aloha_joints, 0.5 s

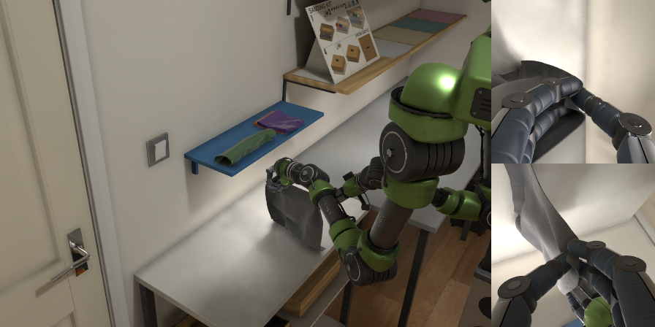R joints -31 -21 132 -36 -84 -54, 439 -81 208, 64 38 -67, -22 92 31, 0, tips 0 -5 146, 12 4 147, -12 4 148. L joints -32 8 95 -43 -30 -134, 640 -62 209, 63 -19 -75, 75 -11 65, 0, tips 0 6 146, 12 -2 146, -12 -4 148. Torso joints 715. Camera -189 1071 1093, 55 -67 -50, -76 -64 1
[-0.567, 0.143, 1.657, -0.745, -0.518, -2.330, 0.00, 0.000, 0.006, 0.146, 0.012, -0.002, 0.146, -0.012, -0.004, 0.148, -0.548, -0.372, 2.303, -0.636, -1.460, -0.935, 0.00, 0.000, -0.005, 0.146, 0.012, 0.004, 0.147, -0.012, 0.004, 0.148, 0.715]

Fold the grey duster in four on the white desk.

[-0.462, 0.071, 1.674, -0.605, -0.486, -2.362, 0.00, 0.000, -0.007, 0.139, 0.012, 0.006, 0.143, -0.012, 0.007, 0.143, -0.690, -0.348, 2.174, -0.653, -1.431, -0.753, 0.00, 0.000, 0.009, 0.140, 0.012, -0.006, 0.143, -0.012, -0.008, 0.143, 0.715]
